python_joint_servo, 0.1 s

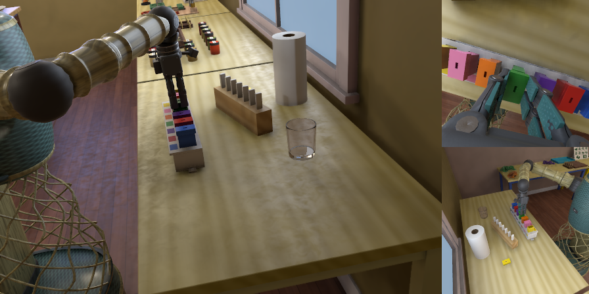R joints 105 45 86 117 102 86 -117, 644 -105 136, 3 8 -100, 15 -99 -7, 30. Torso joints 554. Camera 802 -1383 604, -3 89 -45, 99 -2 -11
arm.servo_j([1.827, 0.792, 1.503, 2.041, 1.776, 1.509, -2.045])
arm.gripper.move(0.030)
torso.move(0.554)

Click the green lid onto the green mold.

arm.servo_j([1.807, 0.821, 1.508, 2.065, 1.753, 1.456, -2.049])
arm.gripper.move(0.021)
